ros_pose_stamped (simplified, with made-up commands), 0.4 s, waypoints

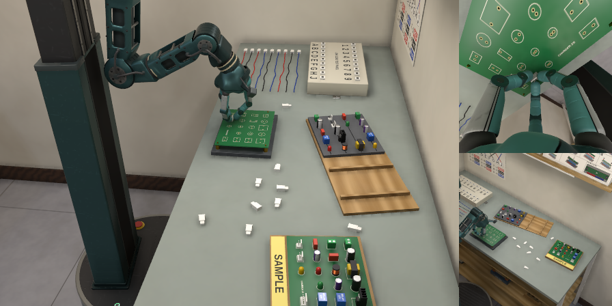R 309 -17 47, -7 7 -100, -99 -8 7, 11, tips 0 -14 152, 11 6 152, -12 7 152. Base. Camera 357 -1232 715, -4 84 -55, 100 2 -4
pose: {position: {x: 0.3090, y: -0.0174, z: 0.0472}, orientation: {x: 0.732, y: -0.679, z: -0.049, w: 0.000}}
gripper: {position: 0.0109}
thumb: {thumb_x: 0.0000, thumb_y: -0.0140, thumb_z: 0.1525}
index: {index_x: 0.0112, index_y: 0.0065, index_z: 0.1516}
middle: {middle_x: -0.0125, middle_y: 0.0072, middle_z: 0.1523}
base: {forward: 0.0000, left: 0.0000, turn_left: 0.000}

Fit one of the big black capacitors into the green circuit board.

pose: {position: {x: 0.3088, y: -0.0173, z: 0.0559}, orientation: {x: 0.732, y: -0.679, z: -0.049, w: 0.001}}
gripper: {position: 0.0172}
thumb: {thumb_x: 0.0000, thumb_y: -0.0183, thumb_z: 0.1525}
index: {index_x: 0.0148, index_y: 0.0088, index_z: 0.1524}
middle: {middle_x: -0.0155, middle_y: 0.0088, middle_z: 0.1522}
